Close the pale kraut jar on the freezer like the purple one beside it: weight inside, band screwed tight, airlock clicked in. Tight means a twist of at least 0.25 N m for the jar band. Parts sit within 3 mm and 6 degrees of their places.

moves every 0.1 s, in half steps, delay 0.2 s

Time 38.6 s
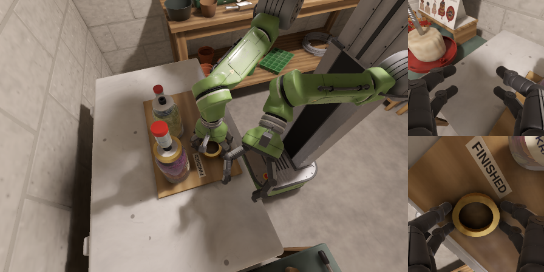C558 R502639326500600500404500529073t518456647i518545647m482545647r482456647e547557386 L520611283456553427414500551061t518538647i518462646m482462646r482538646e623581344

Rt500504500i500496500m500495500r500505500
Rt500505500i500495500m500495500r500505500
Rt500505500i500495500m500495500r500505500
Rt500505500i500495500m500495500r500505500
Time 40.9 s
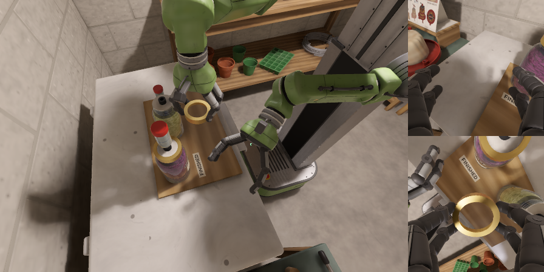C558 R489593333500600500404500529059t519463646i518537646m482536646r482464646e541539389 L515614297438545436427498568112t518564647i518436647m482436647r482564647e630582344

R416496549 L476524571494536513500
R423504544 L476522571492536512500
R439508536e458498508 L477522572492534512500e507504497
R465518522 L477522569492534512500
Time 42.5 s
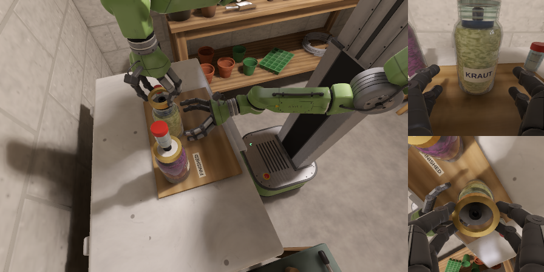C558 R465596345500600500404500529059t519463646i518537646m482536646r482464646e527536392 L480630348404520483482500598112t518564647i518436647m482436647r482564647e613593343

hold
hold
hold
L487500498t500494500i500504500m500505500r500496500
L469502496
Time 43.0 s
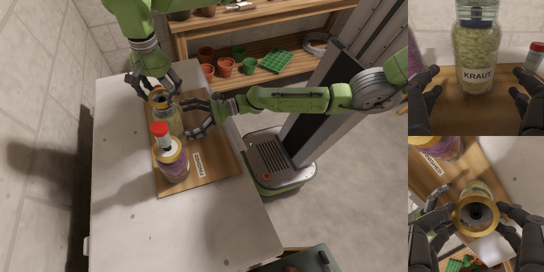C558 R465596345500600500404500529059t519463646i518537646m482536646r482464646e527536392 L480630348404521483482500598112t518564647i518436647m482436647r482564647e612593343

L458502493i500504500r500496500
L454502493i500504500m500505500r500496500
L461502493i500504500m500505500r500495500
L472502495t500499500i500504500m500505500
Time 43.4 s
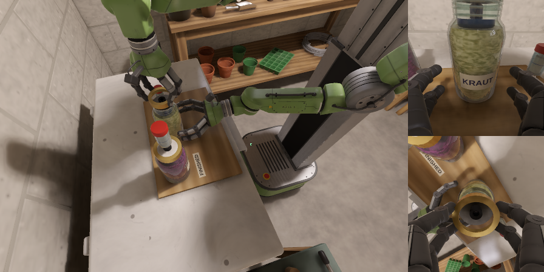C558 R465596345500600500404500529059t519463646i518537646m482536646r482464646e527536392 L473630346404520483482500598102t518558647i518440647m482441647r482560647e604593344

L487500498t500498500i500504500m500505500r500495500
L497498501t500497500i500505500m500505500r500495500
Lt500497500m500505500r500495500
Lt500497500i500505500m500505500r500495500
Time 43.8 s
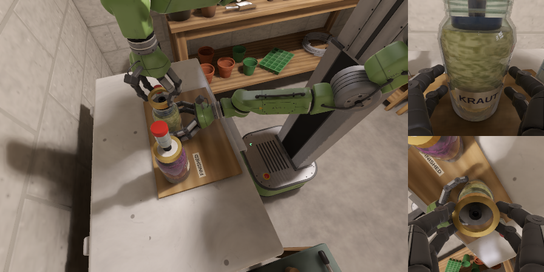C558 R465596345500600500404500529059t519463646i518537646m482536646r482464646e527536392 L467631345404520483482500598096t518557647i518445647m482447647r482555647e600592345

Lt500497500i500505500m500505500r500495500
Lt500496500i500505500m500499500r500495500
Lt500496500i500505500m500499500r500499500
Lt500496499i500499500r500501500
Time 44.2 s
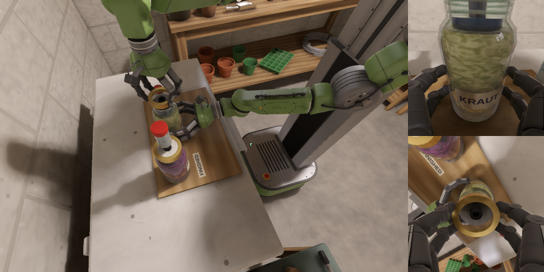C558 R465596345500600500404500529059t519463646i518537646m482536646r482464646e527536392 L467631345404521483482500598087t518553647i518450647m482450647r482550647e600592345

Lt500496500r500501500
Li500507500m500507500r500492500
Lt500487500i500524499m500523499r500477499
Ri501473494m501474494r501527493 Lt500476497i500539493m500538494r500463494
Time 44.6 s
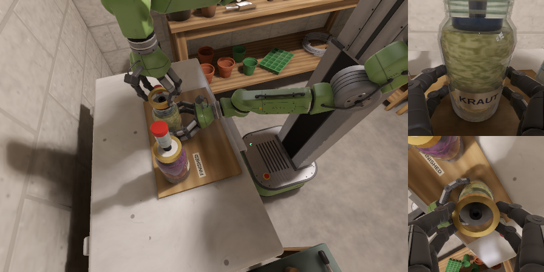C558 R465596345500600500404500529059t519463646i518537646m482536646r482464646e527536392 L467631345404521483482500598084t518550647i518449647m482449646r482549647e600592345

Ri501473494m501474494r501527493 Lt500473496i500542491m500541492r500460492
Ri501473494m501474494r501527493 Lt500473496m500539493
Ri501473494m501474494r501527493 Li500540492r500460492
R503504502i501473494m501474494r501527493
R503508502i501473494m501474494r501527493
R503510502i501473494m501474494r501527493
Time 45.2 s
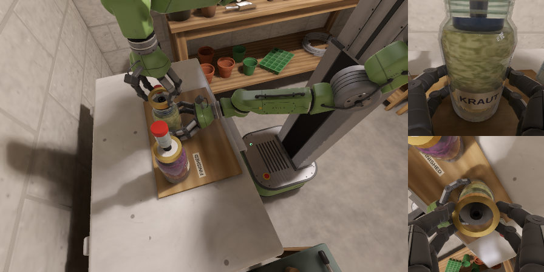C558 R465596345500600500404500529059t519463646i518537646m482536646r482464646e527536392 L467631345404521483482500598080t518548647i518452647m482452646r482548647e600592345

R503510502497500501500i501473494m501474494r501527493
R503510502i501473494m501474494r501527493
R502510504i501473494m501474494r501527493
R502510504i501473494m501474494r501527493
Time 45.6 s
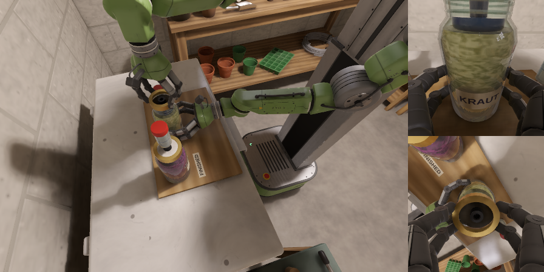C558 R465599345500600499404500529059t519463646i518537646m482536646r482464646e527538392 L467631345404521483482500598080t518548647i518452647m482452646r482548647e600592345

R503510502i501473494m501474494r501527493
Ri501473494m501474494r501527493
R504500501i502473494m501473494r501527493
Ri502473494m502473494r501527493
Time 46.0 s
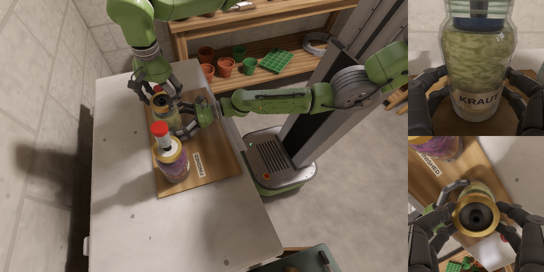C558 R465601345500600499404500529059t519463646i518537646m482536646r482464646e527539393 L467631345404521483482500598080t518548647i518452647m482452646r482548647e600592345

Ri502473494m502473494r502527493
Ri502473494m502473494r502527493
R504500501500532500500i502473494m502473494r502527493
R504502501500576500500t499518496i502473494m502473494r502527493
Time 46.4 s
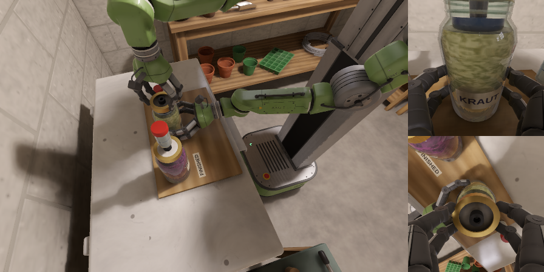C558 R465601345500600499404500529059t519463646i518538646m482536646r482464646e527539393 L467631345404521483482500598080t518548647i518452647m482452646r482548647e600592345

R503502499500602500500i502473494m502473494r502527493
R503502499500608500500i502473494m502473494r502527493
R503502499500608500500i502473494m502473494r502527493
R502502501500610500500i502473494m502473493r502527493
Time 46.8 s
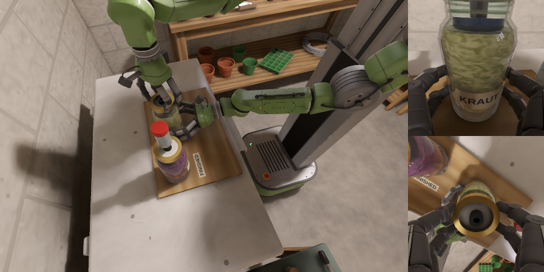C558 R465601345500600499435500576059t518463646i518538646m482536646r482464646e527542392 L467631345404521483482500598080t518548647i518452647m482452646r482548647e600592345

R502502501500610500500i502473494m502473493r502527493
R502502501500610500500i502473494m502473494r502527493
R502502504500610500500i502473494m502473494r502527493
R502502504502610501500i502473494m502473494r502527493
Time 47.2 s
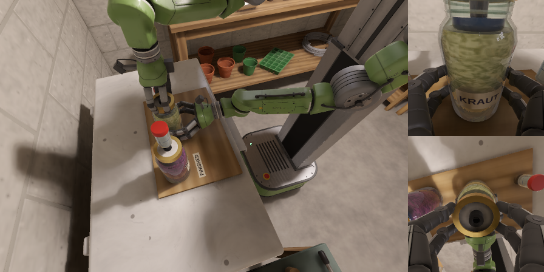C558 R465601345499600500521500598059t518463646i518538646m482536646r482464646e527545392 L467631345404521483482500598080t518548647i518452647m482452646r482548647e600592345

R502502504502608501500i502473494m502473494r502527493
R502502504500610500500i502473494m502473494r502527493
R504502505500610500500i502473494m502473494r502527493
R504502505500610500500i502473494m502473494r502527493
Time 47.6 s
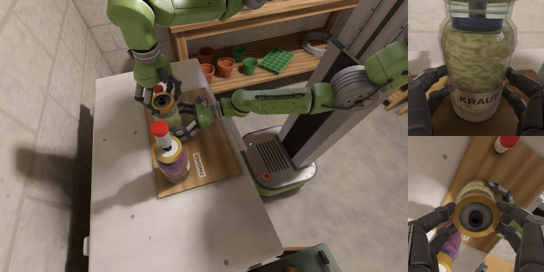C558 R465601345499600501580500560059t518463646i518537646m482536646r482464646e527546391 L467631345404521483482500598080t518548647i518452647m482452646r482548647e600592345

R504500505500608500500i502474494m502473494r502527493
R504502505500608500500i502474494m502473494r502527493
R504502505501610498500i502474494m502473494r502527493 L502498501500500500500
R505502503501610498500i502473494m502473494r502527493
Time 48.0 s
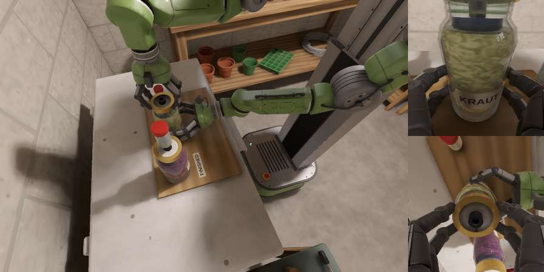C558 R465602345500600501596500472059t518463646i518537646m482536646r482464646e526548391 L467631345404521483483500598080t518548647i518452647m482452646r482548647e600592345

R505500503500608500500i502473494m502473494r502527493
R505500503500608500500i502473494m502473494r502527493
R505502503500610500500i502473494m502473493r502527493
R505502503498610499500i502473494m502473493r502527493
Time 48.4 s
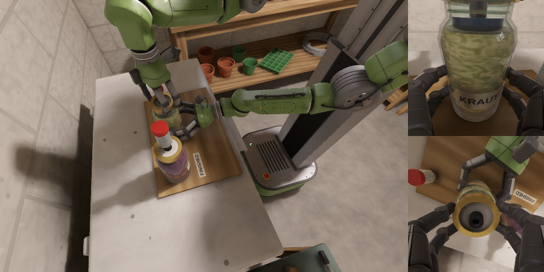C558 R465602345500600501554500416058t518463646i518537646m482536646r482464646e526548391 L467631345404521483483500598080t518548647i518452647m482452646r482548647e600592345

R505500503498610499500i502473494m502473494r502527493
R506500502501610498500i502473494m502473494r502527493
R506500502501610498500i502473494m502473493r502527493
R506500502500608500500i502473494m502473493r502527493
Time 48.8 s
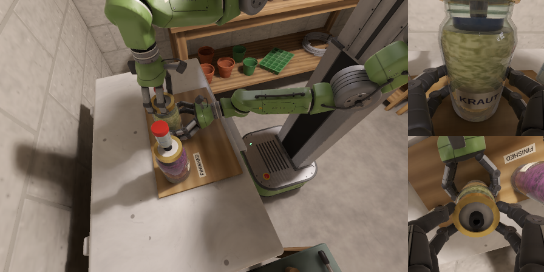C558 R465602345501600500475500403059t518463646i518537646m482536646r482464646e526549391 L467631345404521483483500598080t518548647i518452647m482452646r482547647e600592345

R506500502500608500500i502473494m502473494r502527493
R506500502498608499500i502473494m502473494r502527493
R504500501498576499500i502473494m502473493r502527493
R504500501500532500500i502473494m502473493r502527493
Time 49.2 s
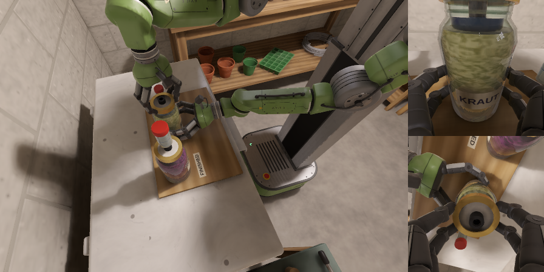C558 R465602345500600500412500452059t518463646i518538646m482536646r482464646e526550392 L467631345404521483483500598080t518548647i518452647m482452646r482548647e600592345

R504500501500508500500i502473494m502473493r502527493
Ri502473494m502473493r502527493
Ri502473494m502473493r502527493
Rt500517496i501476495m501476494r501525494
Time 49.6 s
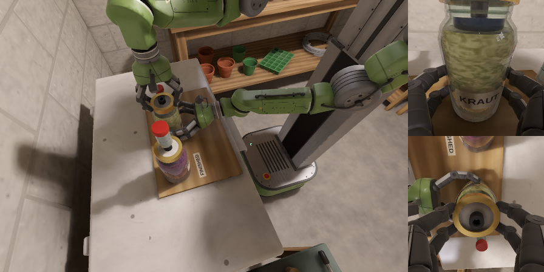C558 R465602345500600499403500475059t518463646i518538646m482536646r482464646e526550392 L467631345404521483483500598080t518548647i518452647m482452646r482548647e600592345

R504500501500496500500t500508499i501489499m501489499r501511499
R504498501500492500500t500499500i500500501m500500501r500500501
R504498501500484500500i500501500m500501500r500499500
R504498501500474500500t500498500i500501500m500501500r500499500
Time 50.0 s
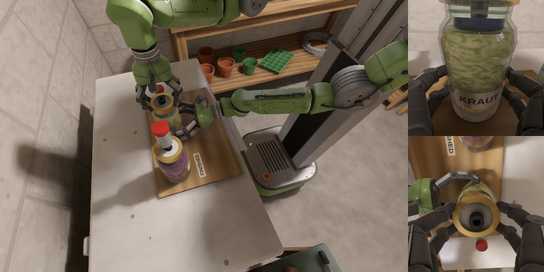C558 R465602345500600499403500474060t519463646i518538647m482537646r482464646e526550392 L467631345404521483483500598080t518548647i518452647m482452646r482548647e600592345

R504498501500448500500t500498500i500501500m500502500r500498500
R504498501500418500500t500496500i500503500m500503500r500496500
R504498501500402500500t500495500i500505500m500506500r500493500
R503498502500400500500
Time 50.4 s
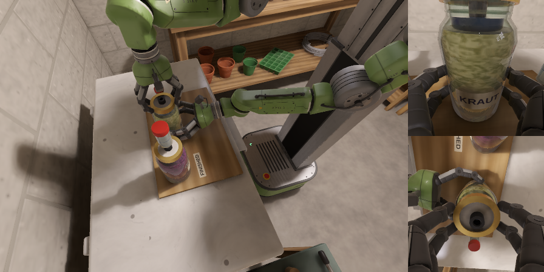C558 R465602345500600500416500446065t519460646i518541647m482540647r482461647e526550392 L467631345404521483482500598080t518548647i518452647m482452646r482548647e600592345

R503498502500398500500i500502500m500503500r500497500
R503498502500398500500r500499500
R503498502500398500500
R502496501500398500500
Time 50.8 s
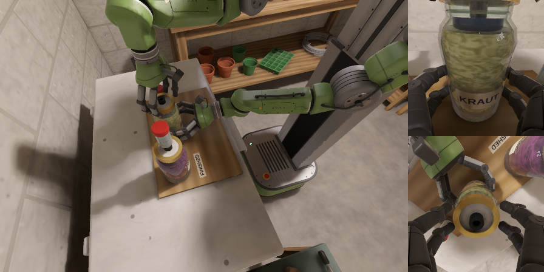C558 R465602345501600500476500403073t519456646i518545647m482545647r482456647e526549391 L467631345404521483482500598080t518548647i518452647m482452646r482548647e600592345

R502498501500398500500
R503498502500400500500
R503498502500398500500
R502498504500398500500
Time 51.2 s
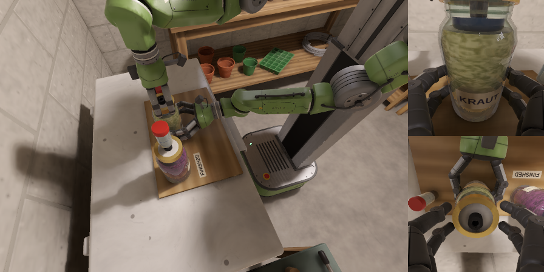C558 R465602345501600501550500413073t519456646i518545647m482545647r482456647e526548391 L467631345404521483483500598080t518548647i518452647m482452646r482548647e600592345

R502498504500398500500
R503498502500398500500
R504498501500398500500
R503498502500400500500
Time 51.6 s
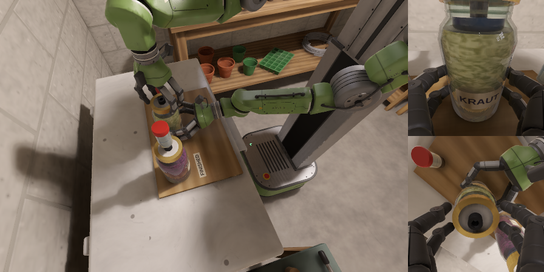C558 R465602345501600501596500473073t519456646i518545647m482545647r482456647e526546391 L467631345404521483483500598080t518548647i518452647m482452646r482548647e600592345

R503498502500398500500
R503498502499400502500
R503498502499428502500
R503498502500470500500
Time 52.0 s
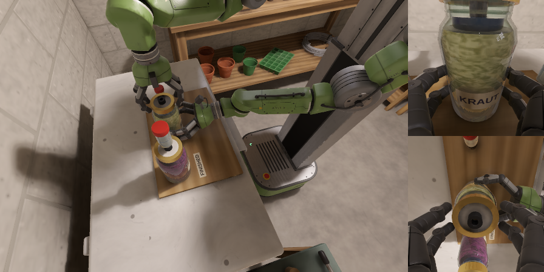C558 R465602345500600501588500547073t519456646i518545647m482545647r482456647e527545391 L467631345404521483483500598080t518548647i518452647m482452646r482548647e600592345

R503498502500494500500
hold
Rt500501500m500499500r500501500
Rt500505500i500496500m500495500r500505500
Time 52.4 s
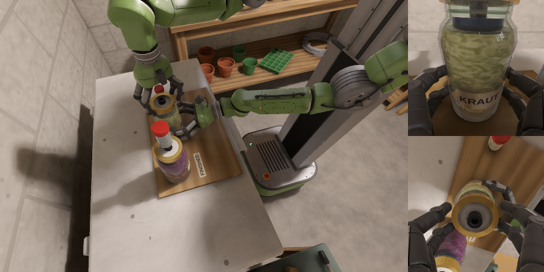C558 R465602345499600501575500566073t519456646i518545647m482545647r482456647e527545392 L467631345404521483483500598080t518548647i518452647m482452646r482548647e600592345

hold
Rt500505500i500496500m500495500r500505500
Rt499500500i500495500m500495500r500505500
Ri500495500m500495500r500501500
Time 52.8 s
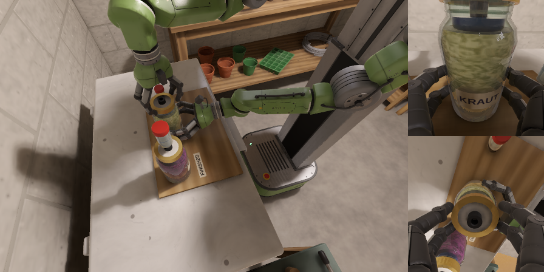C558 R465602345499600501576500566066t519460646i518541647m482541647r482460647e527545392 L467631345404521483483500598080t518548647i518452647m482452646r482548647e600592345

Rt500499500i500495500m500495500
Ri500495500m500495500
Rt500507500i500491499m500491499r500510499
Rt500518497i500477495m500477495r500525495
Rt500527493i500465488m500465488r500538488
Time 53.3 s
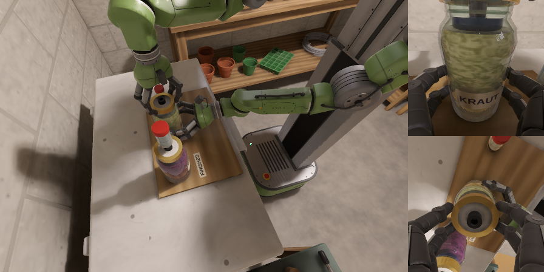C558 R465602345499600501576500565063t518459647i518537647m482536647r482460647e527545392 L467631345404521483483500598080t518548647i518452647m482452646r482548647e600592345

Rt500527493i500463487m500463487r500539487
Rr500538488
R503496502
hold
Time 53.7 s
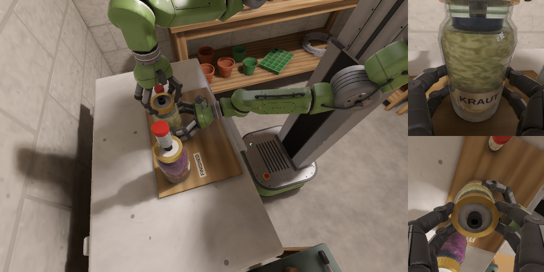C558 R465602345499600501576500566058t519462646i518536646m482535646r482463646e527545392 L467631345404521483483500598080t518548647i518452647m482452646r482548647e600592345

hold
hold
hold
R505494503
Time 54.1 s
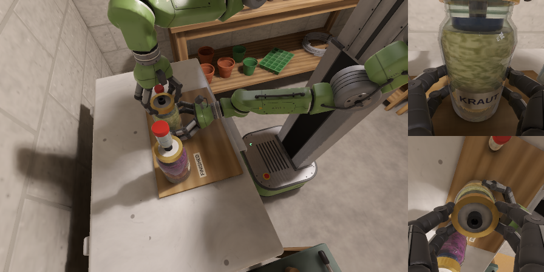C558 R465602345499600501575500566058t519462646i518536646m482535646r482463646e527545392 L467631345404521483483500598080t518548647i518452647m482452646r482548647e600592345

hold
hold
R505494503500502500500
R505496503500532500500
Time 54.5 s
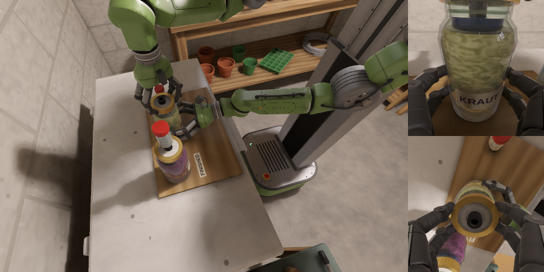C558 R465602345499600501575500566058t519462646i518536646m482535646r482463646e527546392 L467631345404521483483500598080t518548647i518452647m482452646r482548647e600592345

R503498502500576500500
R503498502500600500500
R505500503500606500500
R505502503500608500500
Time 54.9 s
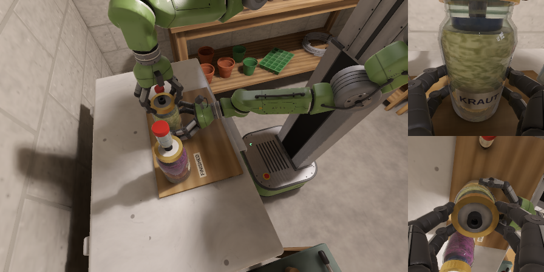C558 R465602345500600501597500525058t519462646i518536646m482535646r482463646e527547391 L467631345404521483483500598080t518548647i518452647m482452646r482548647e600592345

R505502503500608500500
R504504505501608498500
R504504505501608498500
R504504505500608500500
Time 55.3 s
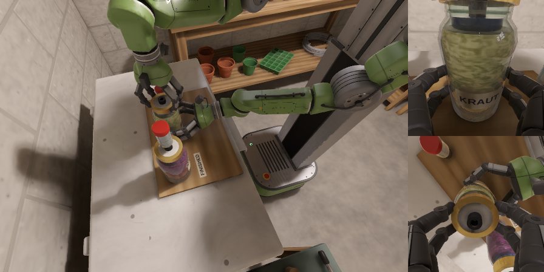C558 R465603345500600501585500447057t519462646i518536646m482535646r482463646e526548391 L467631345404521483483500598080t518548647i518452647m482452646r482548647e600592345

R505504506500606500500
R505504506500584500500
R507504505501556498500
R507504505501538498500
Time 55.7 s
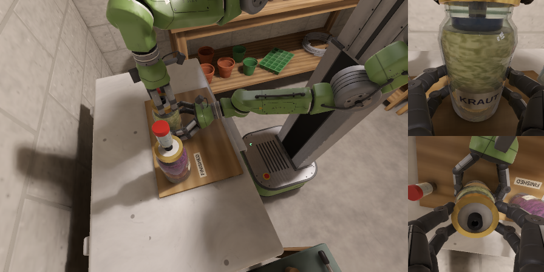C558 R465603345500600500533500406057t519462646i518536646m482535646r482463646e526549391 L467631345404521483483500598080t518548647i518452647m482452646r482548647e600592345

R507504505501534498500i501464488m501464488r501537489
R507504505500534500500i501464488m501464488r501537489
R507504505500532500500i501464488m501464488r501537489
R507504505501532498500i501464488m501464488r501537489
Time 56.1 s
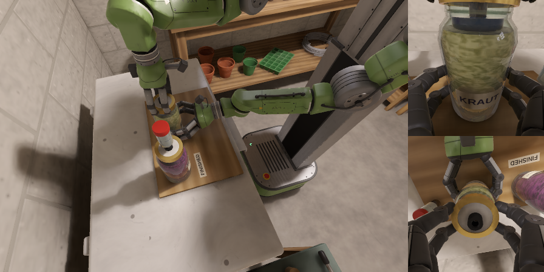C558 R465603345501600500503500400057t519462646i518536646m482535646r482463646e526549392 L467631345404521483483500598080t518548647i518452647m482452646r482548647e600592345

R507504505501532498500i501464488m501464488r501537489
R507504505501532498500i501464488m501464488r501537489
R507504505501534498500i502464488m502464488r502537489
R507504505501534498500i502464488m502464488r502537489
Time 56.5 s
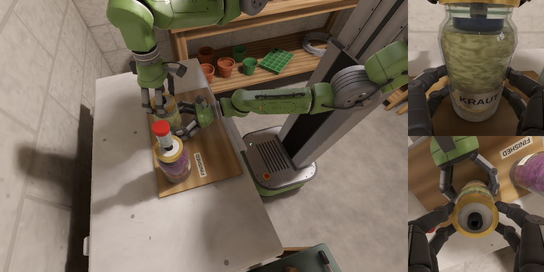C558 R465603345500600500479500402057t519462646i518536646m482535646r482463646e526550392 L467631345404521483483500599080t518548647i518452647m482452646r482548647e600592345

R508504503501534498500i502464488m502463488r502537489
R508504503500534500500i502464488m502463488r502537489
R508502503498536499500i502464488m502463487r502537489
R503498502500492500500i502464488m502463487r502537489 L502498501500498500500
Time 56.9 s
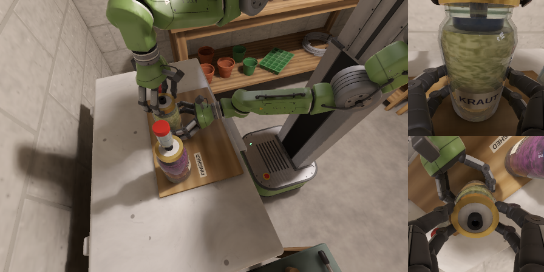C558 R465603345500600500456500410058t519462646i518536646m482535646r482463646e526550392 L467631345403521485484500599080t518548646i518452647m482452647r482547646e601592345

Ri502464488m502463487r502537489
Ri502464488m502464487r502537489
Ri502464488m502464488r502537489
Ri502464488m502464487r502537489
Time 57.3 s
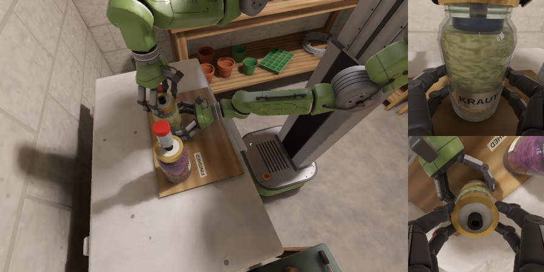C558 R465603345500600499457499410057t519463646i518536646m482535646r482463646e526550392 L467631345403521485485500599080t518548646i518451647m482452647r482547646e600592345

Rt499515497i501477494m501477494r501523495 Lt500484499i500526497m500525497r500476497
Rt500503500i500496500m500496500r500504500 L504498501t500497500i500505500m500504500r500496500
Rt500499500i500501500m500501500r500499500 L506498502t500501500i500499500m500499500r500501500
Rt500498500i500501500m500501500r500499500 L506498502t500501500i500498500m500499500r500501500
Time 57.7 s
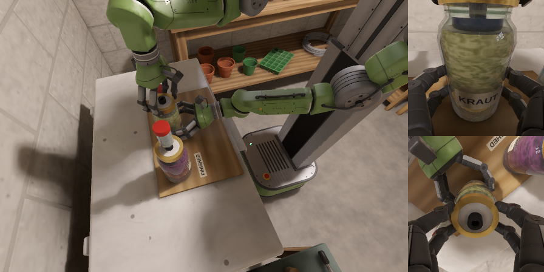C558 R465603345500600499457499410058t519462646i518536646m482535646r482463646e526550392 L467631345403521484484500599081t518548646i518451647m482451647r482547646e600592345

R504490501500496500500t500498500i500501500m500501500r500498500 L515496503t500501500i500498500m500498500r500501500
R503470502500488500500t500498500i500501500m500501500r500498500 L534494507t500502500i500498500m500498500r500502500
R503454502500468500500t500493500i500508500m500509500r500493500 L555490511t500508500i500493500m500493500r500508500
R505454503501434498500t500493500i500508500m500509500 L573488514t500512500i500488500m500488500r500513500
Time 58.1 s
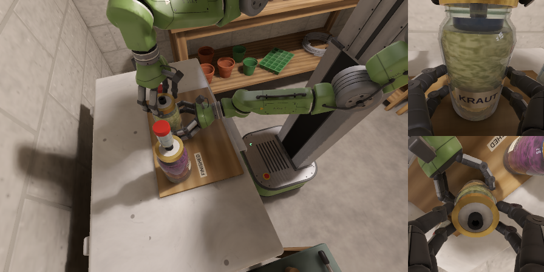C558 R465602345500600500459500409064t519459646i518539647m482538647r482460646e526549391 L469631346404521484484500599086t518550646i518448647m482449647r482549646e604592344

R507468512501406498500t499496500i500506500m500507500r500495500 L584484509500500500500t500513500i500486500m500486500r500514500
R506482531500394500500 L587480494501496496500i500492500m500491500
R509496550500392500500 L580474475504492491500
R511502561500392500500 L568468450506486485500
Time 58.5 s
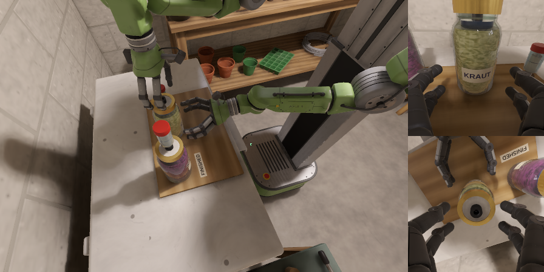C558 R465594346501600500512500401077t519453646i518546647m482546647r482454646e526547393 L486628347404522484484500599111t518563647i518436647m482436647r482562647e620590341

R512506567500390500500 L556462429506480480500
R514506568502390501500 L548458419507478476500
R514506568503390499500 L545458417508478474500
R512506567503392499500 L541462419507480476500e518474517
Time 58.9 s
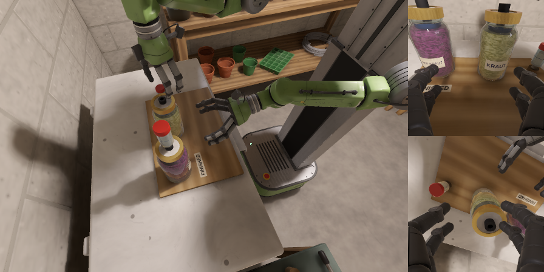C558 R467594359500600500580500440076t518454646i518546647m482546647r482454646e531553401 L500621335410535475472498596115t518565646i518435647m482434647r482565647e632580341

R514506565501392498500e512502521 L536468430505482479500e510494517
R511508566501390498500e506506519 L527474446504484483500e501502513
R509512562500390500500 L518484464502490489500
R508520552501390503500 L510492482501494496500
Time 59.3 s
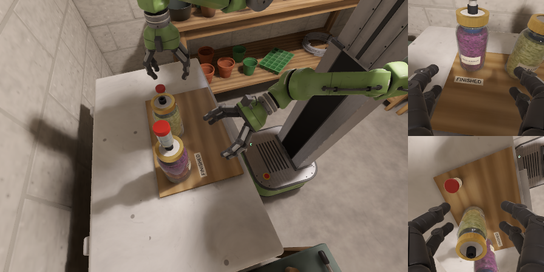C558 R470596375500600501596500527076t518454646i518546647m482546647r482454646e535555410 L509614318422552465459499591115t518565646i518435647m482434647r482565647e635576344

R505530535508394513500
R500544514516402533500
R497556501518408551500 L501500498500500500500
R497562498517414563500
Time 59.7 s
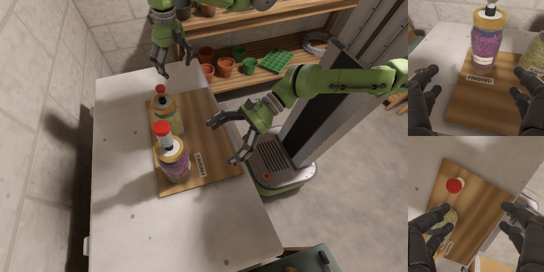C558 R470601383491600502555503583076t518454646i518546647m482546647r482454646e544562415 L510613316424554464456499590115t518565646i518435647m482434647r482565647e635576344

R496564499515426571500 L502498501
R493570500508444576500e626582567
R493570500500460575500e616574568 Le498502499
R496558499495474564500
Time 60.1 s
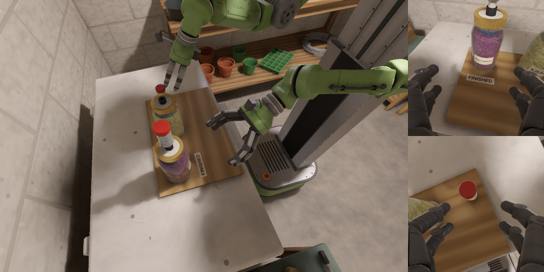C558 R467615383446584496497502600076t518454646i518546647m482546647r482454646e568581426 L510613315424554464456499590115t518565646i518435647m482434647r482565647e635576344

R498542499492484548500
R501522496494492527500
hold
hold
